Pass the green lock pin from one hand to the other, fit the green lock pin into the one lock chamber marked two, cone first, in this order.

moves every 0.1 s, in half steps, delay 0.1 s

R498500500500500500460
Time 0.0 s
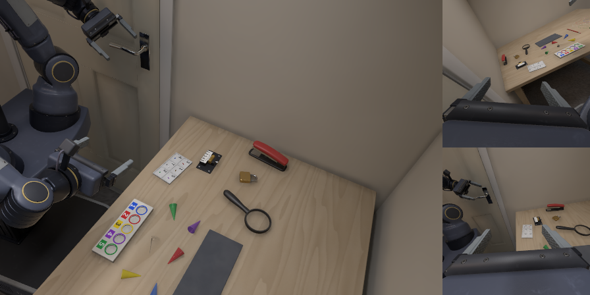C545 R452648386535532588591509460110e370587357 L435650507577542451436541435110e353585481

R502504508496502502460
R506512522492504508460 L498500502
R511522540486508512500
R517534554478512516460
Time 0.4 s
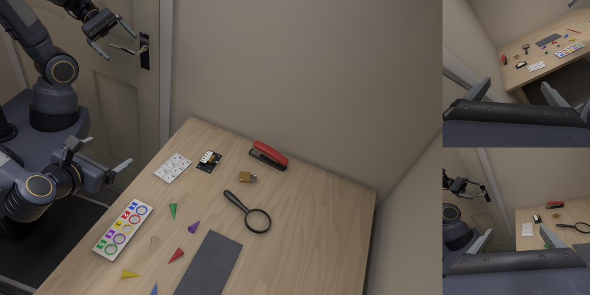C545 R453650389536537586590511458094e369587358 L435651507577542451436541435110e353585481

R519544566474516520460
R519548568476520520460
R519552566478522518471
R519558566476524516500
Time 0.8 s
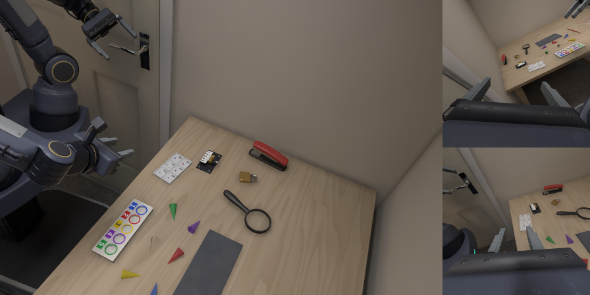C545 R458660402539555574583515445036e369585362 L435651507577542451436541435110e353585481

R519564566478528512500
R519568564480530510500
R521576566482532508500
R521578562484532504500
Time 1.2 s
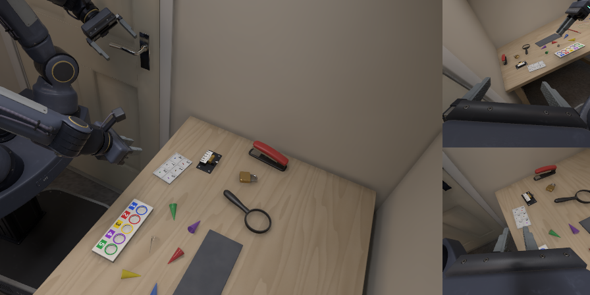C545 R463675417547570554567512427029e377585369 L435651507577542451436541435110e353585481

R519574554488532498500
R515564542492526496500
R512558530494522494500 L498498498
R514562530496524492500e597574447
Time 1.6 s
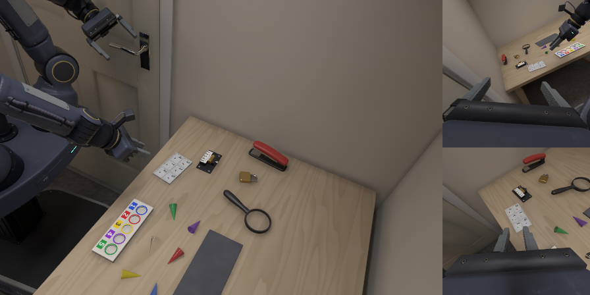C545 R466688426556572541553506416029e388588370 L435651508577542451436541435110e353585481

R520570530498526484500e617598458
R524568530502524478500e618606480
R522560524506522476500
R516544514506516478500
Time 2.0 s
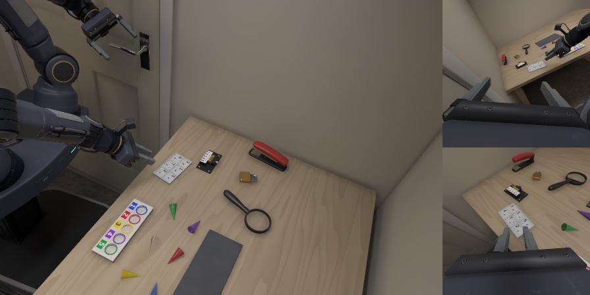C545 R470702432570565529538500408029e410606362 L435650507577542451436541435110e353585480

R510528506504510484500
R504516502504504490500
hold
hold
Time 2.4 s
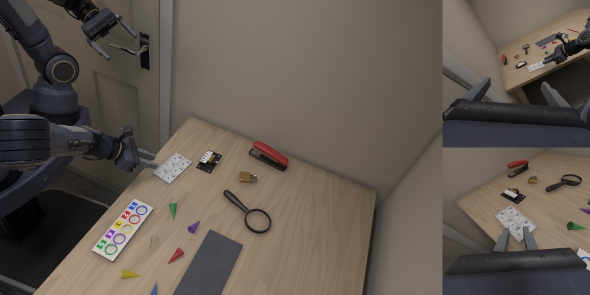C545 R473708434578557527533500406029e421620362 L435651507577542451436541435110e353585481

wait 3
R498498500
hold
hold
R502510498500502498480
R508520496500502496500
R510526496502500496500
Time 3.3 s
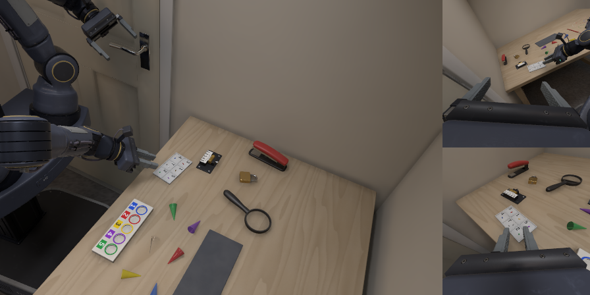C545 R473708434578557527533500405029e422621362 L435650507577542451436541435110e353585481

R510522498502500496500
R508520500
R506518502
R506516502
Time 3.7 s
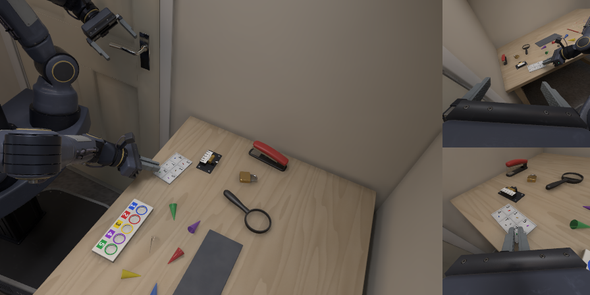C545 R475713433579555527532500405007e425627361 L435651507577542451436541435110e353585481

R504512502
R504510500
R504508500
R502506500
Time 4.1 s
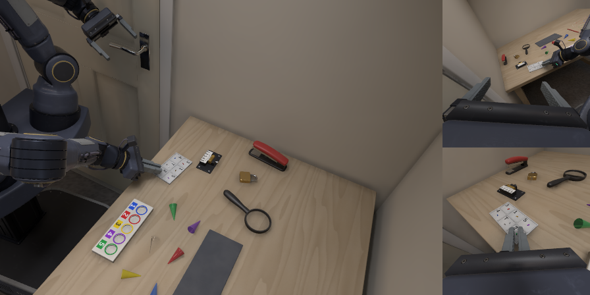C545 R476716433579555527532500405007e427630361 L435651507577542451436541435110e353585481

R500504502
R500504502
hold
hold
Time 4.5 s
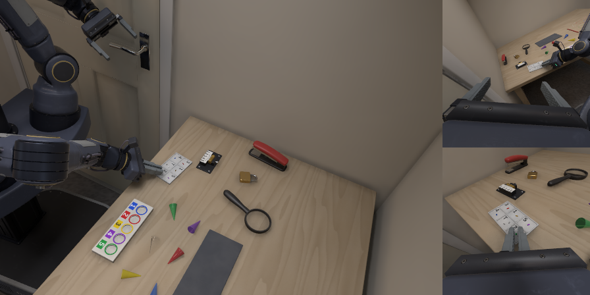C545 R477718434579555527532500405007e428632361 L435651507577542451436541435110e353585481

hold
hold
hold
hold
R498500500500500500497
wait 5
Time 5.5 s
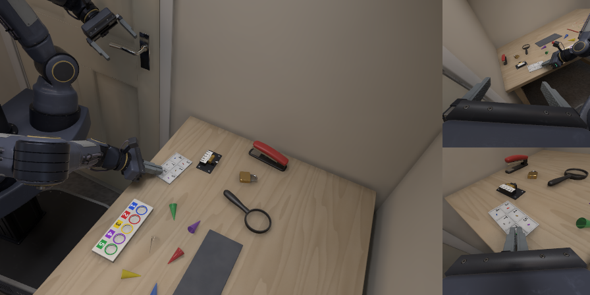C545 R477718434579555527532500405003e428632361 L435651507577542451436541435110e353585481

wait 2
R502492498502496502500 L516504486498504498460
R504482496504490506500 L534510470494510498460
R506470494510482510500 L557516449490518498460
R508462492514476512500 L569522435486522498460
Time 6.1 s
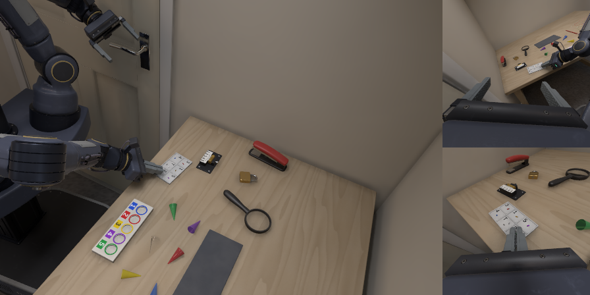C545 R478716433577556530535502406002e426630359 L439652504575540448434540436105e355584484

R510460486516472512500 L573524421484524498460
R508462486518470510500 L569524419484522502460
R508462482520468510500 L565524415484522504460
R508464480522468508500 L561524417484520506465
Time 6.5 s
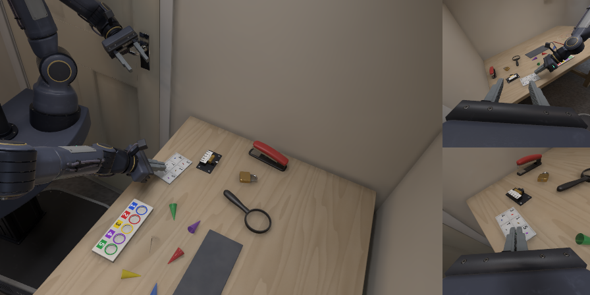C545 R480709431565557550551515415002e416626347 L453657489565534432424533444047e366581502

R508464478524470506500 L559524415484520508500
R506468476524470504500 L555524415484520510500
R508468476526470502500 L551522415484520512500
R508470476526470502500 L547520417484518512500
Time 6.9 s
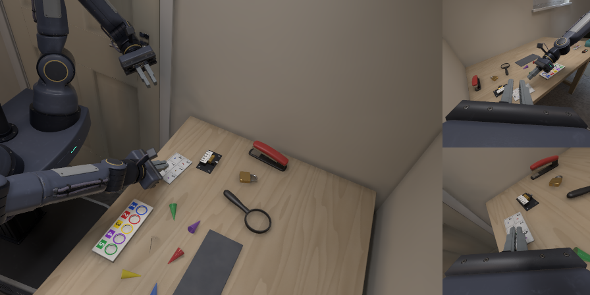C545 R482702427550551570566530432002e409633334 L466662472552529420415523453012e388582514

R508468476526470502500 L545520417484518514500
R506468476526472500500 L543522419484516516500
R506470476528472500500e500572484 L541522419484516518500
R506472476528472500500 L537522416484516518500
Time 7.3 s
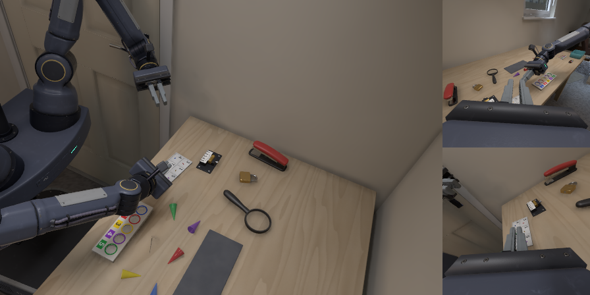C545 R484695421531535588579542456002e406650326 L476667453537524410407507464012e415589518

R508474476528472498500 L535522418486514520500
R508472478530474496500 L533520422488512520500
R506472478530476496500 L529520422488512522500
R506472478530476496500 L527520422488512524500
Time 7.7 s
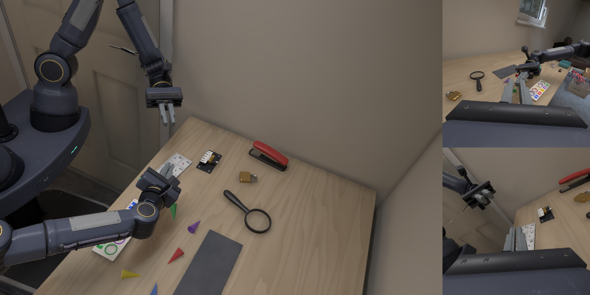C545 R486690417516518597585548477002e408659327 L483671438526520405404492472012e428595515

R506474478530478494500 L523522426490512526500
R506474478532480492500 L519522430490510528500
R506478482528484492500 L513518440492508526500
R504480488524486494500 L509514452496504522500
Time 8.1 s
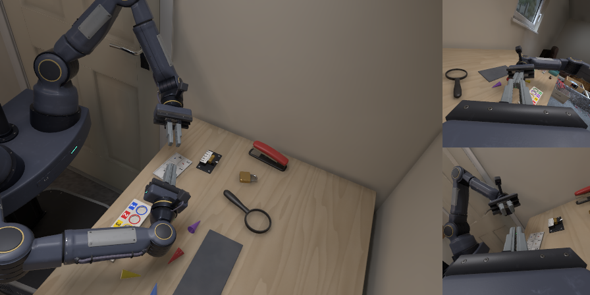C545 R487685412500496600589546502002e414670332 L488676422514516402406472482012e442604509

R502486492518492494500 L504510466498502518500
R500490496512496496500 L500506478500502512500
R500494498506498498500 L498502490
L498498498500500502500
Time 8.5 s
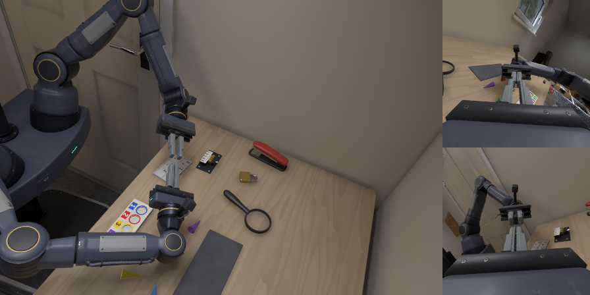C545 R488682409493482598590542514002e418676337 L489679414509515402410459486012e448608504

R498498500
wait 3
R498498502
hold
L496498502
R498498502
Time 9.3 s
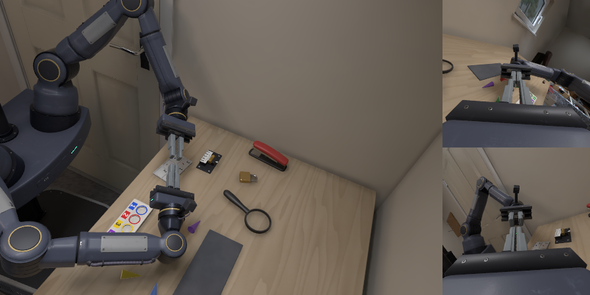C545 R489682409493482598590541514002e418676337 L489679414509515402410458485012e448608504

hold
hold
L498504492500500500497
L496510484
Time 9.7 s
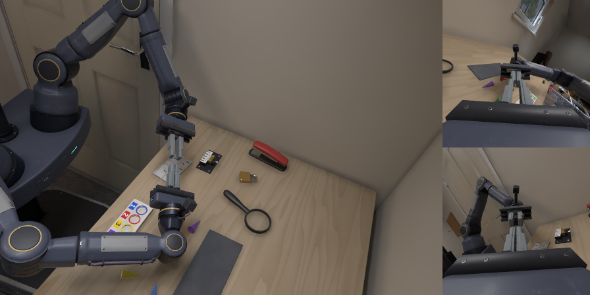C545 R489682410493482598590541514002e418676337 L489679414509515402410458485012e448608505

R498498500 L496512482
L496510486
L496506490498500498500
L496504492
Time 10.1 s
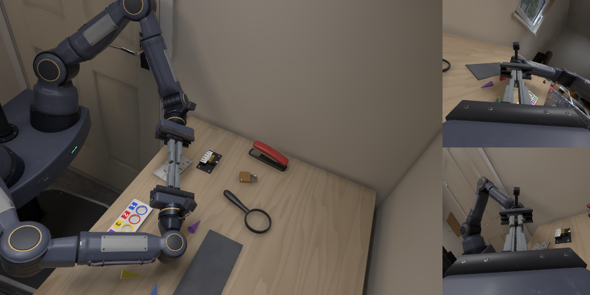C545 R489682410493482598590541514002e418676337 L489681411509515402410458486009e450610503

L496502496
L496502496
hold
L498500498
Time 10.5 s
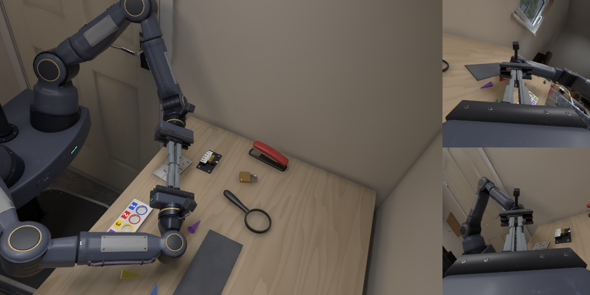C545 R489682409493482598590541514002e418676337 L489682410509514401410459486009e450611503

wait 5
L498500498500500500497
hold
hold
hold
hold
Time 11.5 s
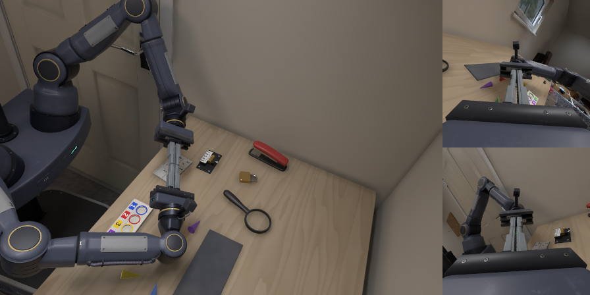C545 R489682409493482598590541514002e418676337 L489682410509514401410459486004e451611502

hold
L498498500500500500497
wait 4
R496498502502500500507 L498500500500500500506
hold
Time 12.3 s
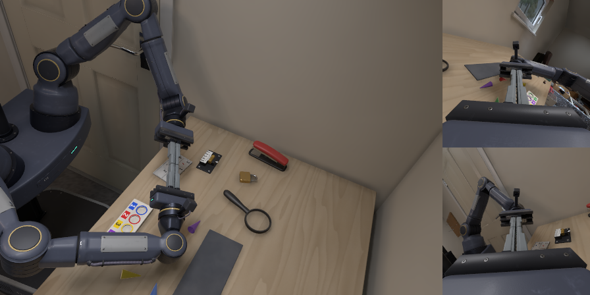C545 R489682409493482598590541514002e418676337 L489682410509514401410459486002e451611502

hold
hold
hold
hold
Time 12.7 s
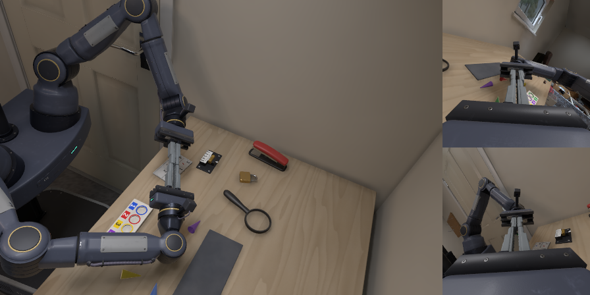C545 R488682409493481598590541515009e418676337 L489682410509514401410459486002e451611503

R500500496 L496498502
R500500488 L496496508
R502502478496502500500 L502498520504498500500
R504504472492506500500 L508504528510498500500
R512506468486512498500 L517512540518496498500
